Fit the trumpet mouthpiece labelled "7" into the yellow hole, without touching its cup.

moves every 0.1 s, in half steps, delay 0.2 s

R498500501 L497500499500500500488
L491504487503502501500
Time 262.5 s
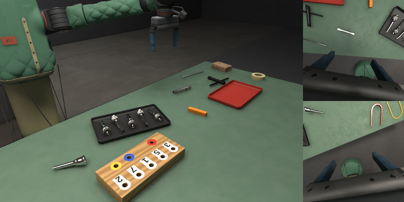C529 R372555377500600500420500440110e247517380 L513562479500600500420500439110e492524603

L480510468507504503475
R494502499 L470516446508506504500
L460522428512510506488
L456526421513510505500e500490391
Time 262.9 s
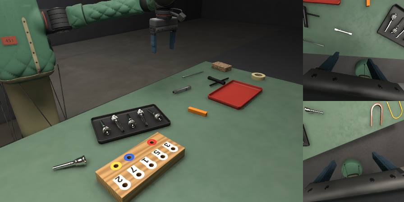C529 R372555378500600500420500440110e247517380 L510564474498600503419500441085e492524598

L457530420513510505488e495488387
L457528423512510506500
R498500501 L455532424512508506487
L457538423512508506500
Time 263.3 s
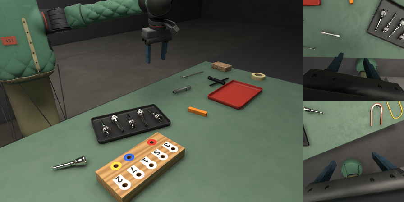C529 R372555377500600500420500440110e247517380 L502570457494599513415502448061e492522578

L458538425511510505488e481512392
L456540426511510505500e476510388
R498500504 L457540427512510506496e472516388
L460544428513510505500e466524387
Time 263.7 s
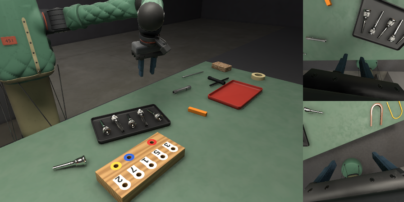C529 R372555377500600500420500440110e247517380 L492578439490597523411502454036e490524556

L460548428513510505500e461530384
L462552434515510507500e457536389
R498500501 L464556437515512507500e451536390
L469554448513512508500e451528400
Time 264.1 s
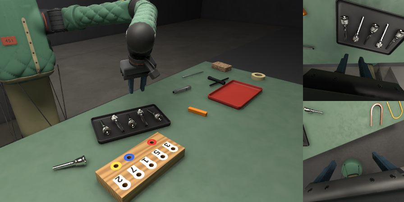C529 R372555377500600500420500440110e247517380 L484588423487593534408502461032e483527534

L478546464512510506500e454516420
L489530481507506503500e466506443
L495514493503502501500
hold
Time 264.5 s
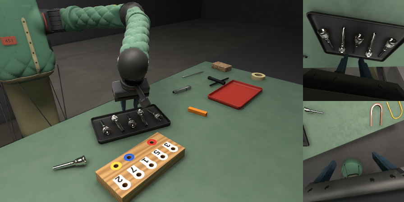C529 R372556377500600500420500440110e247517380 L478599413485588544405500468032e475532515

R501500504
L499500503
hold
hold
R499500503 L501500504
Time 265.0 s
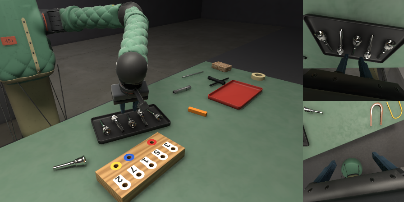C529 R372556377500600500420500440110e246517380 L478599412486588545405500469032e473532512

hold
L501500504
hold
hold
L501522502
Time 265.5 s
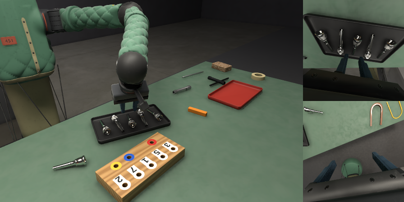C529 R372556377500600500420500440110e246517380 L478599412486588545405500469032e473531513

L501540502
L501544502
L499534503
L499524503
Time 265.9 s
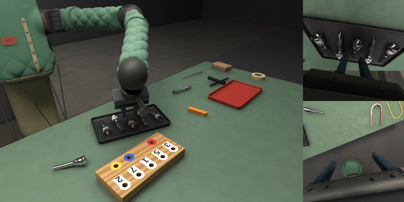C529 R372556377500600500420500440110e246517380 L478605412485588545405500469032e473534512

L499514503
hold
hold
L499502503
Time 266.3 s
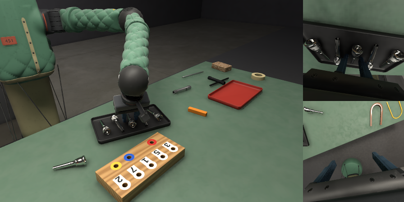C529 R372555377500600500420500440110e246517380 L479609412485588545405500469032e473537512

hold
hold
hold
L499500503500500500468
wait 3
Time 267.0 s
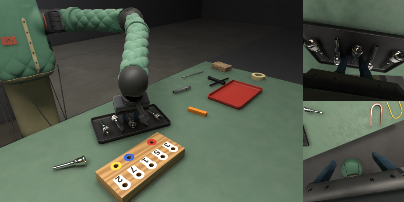C529 R372556377500600500420500440110e246517380 L478609412486588545405500469032e473537512

hold
hold
L500488500e489496484
L499468498498500501500e490488485
L499452491491498497500e495478496
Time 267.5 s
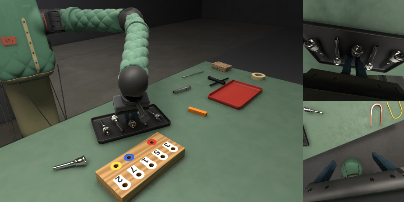C529 R372556377500600500420500440110e246517380 L478609412486588545405500469013e473537512

L499448481478496489500
L500448471470494484500
L499454464467494484500
R501500502 L498460455467494484500
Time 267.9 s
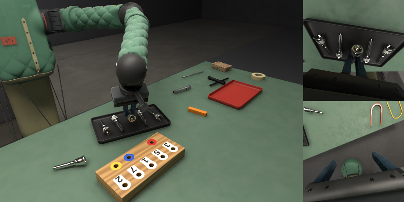C529 R372556377500600500420500440110e246517380 L478600410488592538406501467013e474531514

L498466451467492484500
L498470443467492484500e493482493
L497474439467494484500
L496478435466494482500
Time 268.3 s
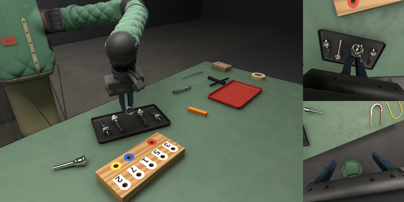C529 R372555377500600500420500440110e247517380 L478592401498598517407504463013e476525519

L496482435466494482500
L497486432466494482500
L498492433467494484500e486504476
L496496435467494484500e485504474
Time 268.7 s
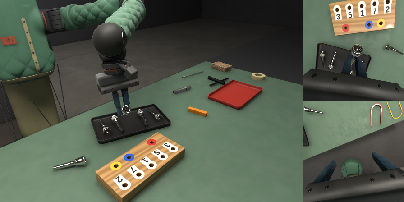C529 R372555377500600500420500440110e247517380 L478586385512599490411506456013e475522517

L495498433466494482500e484506473
L496502435466494482500
L498506441466492482500
L496510445466492482500
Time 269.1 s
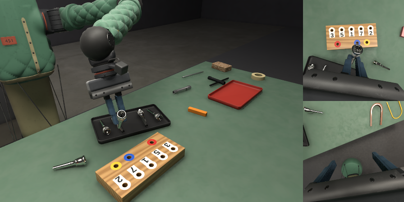C529 R372555377500600500420500440110e247517380 L477585370525591467414506450013e472521514

L496512449467494484500
L498516455466494482500
L498520462466494482500e489528476
L495522472470494484500e490532478
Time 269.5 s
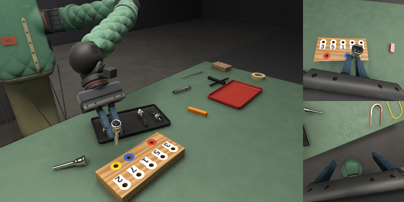C529 R372555377500600500420500440110e247517380 L477587357538577448417504444013e470524510

L498518482475496488500e494532485
L500512493483498492500
hold
hold
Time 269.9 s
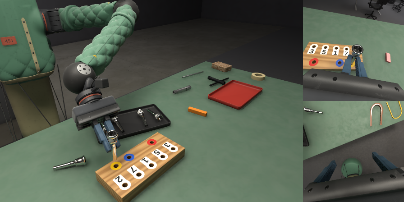C529 R372555377500600500420500440110e247517380 L476591350549559435420500440013e469528507

L499500503
hold
L501504502
L501508502
L499510503
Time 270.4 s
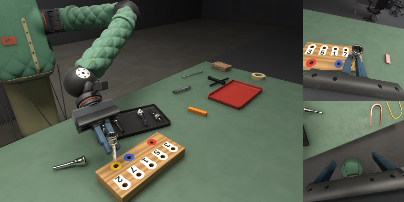C529 R372555377500600500420500440110e247517380 L476591349549556434420500440013e469530507

L501510504
L501510504
L501510502
L499510503
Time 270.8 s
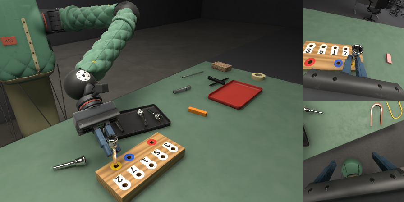C529 R372555377500600500420500440110e247517380 L476594349549556434420500440013e469531507

L499512503
L501512504
L501512504
L499510503
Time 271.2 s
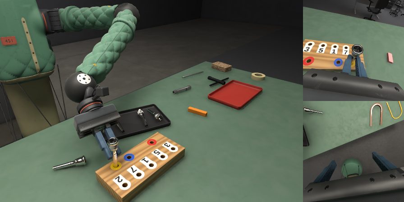C529 R372555377500600500420500440110e247517380 L476596349549556434420500440013e469533507

L499510503
L501510502e492508488
L501512502
L499510503
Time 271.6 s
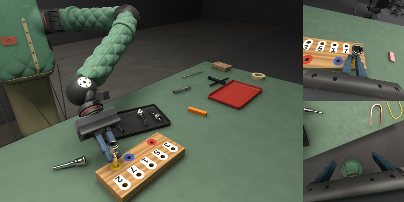C529 R372555377500600500420500440110e247517380 L476598349549556434420500440013e470534507

L501510504
L501506504
L499504503
L499504503
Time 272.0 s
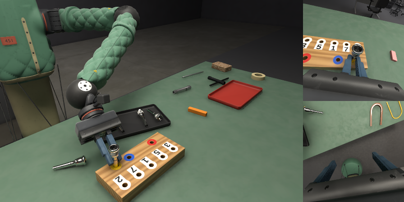C529 R372555377500600500420500440110e247517380 L476601349549556434420500440013e469535506

hold
hold
L499500503500500500500
hold
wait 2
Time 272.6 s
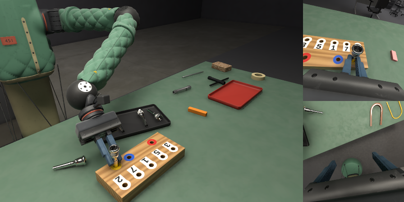C529 R372555377500600500420500440110e247517380 L476601349550556433420500440013e469536506

L501500502500500500523
hold
hold
hold
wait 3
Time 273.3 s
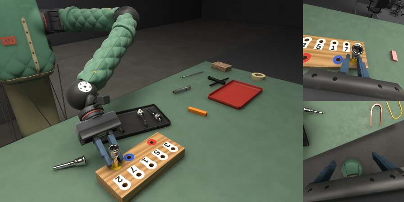C529 R372555377500600500420500440110e247517380 L476601349550556434420500440032e469535506

hold
L495494511
L484482526
L471464542e512476521
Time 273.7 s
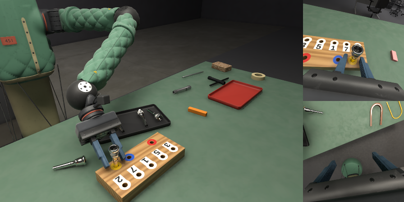C529 R372555377500600500420500440110e247517380 L476601349550556434420500440036e469535506

L460444554e515462529
L458432558e515460533
L463432552e511462526
L474446537
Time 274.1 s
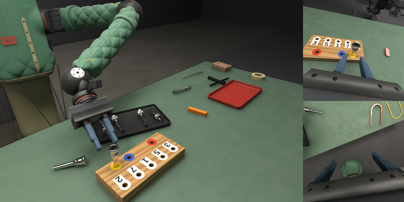C529 R372555377500600500420500440110e247517380 L469592359550556433420500440036e473529512

L486474519
hold
hold
hold
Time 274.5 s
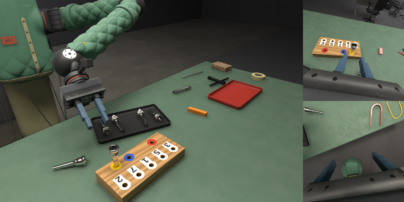C529 R372555377500600500420500440110e247517380 L464582365550556434420500440036e475522519

hold
hold
hold
hold
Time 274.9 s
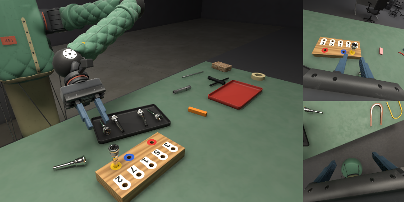C529 R372555377500600500420500440110e247517380 L465582365550556434420500440036e475522519

hold
hold
hold
hold
